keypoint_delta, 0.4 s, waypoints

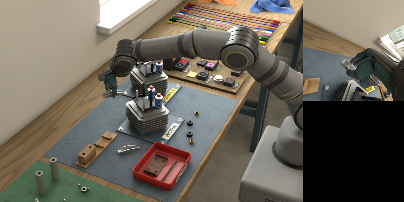R -113 766 1202, 1 100 0, -43 0 90, 15, tips 13 25 104, 18 52 105, 3 53 105. Base. Camera 887, 1 55 83, 100 -2 0

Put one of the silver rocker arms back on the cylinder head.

R577442511493500513506500486t501514495i499492497m500495498 B500500500
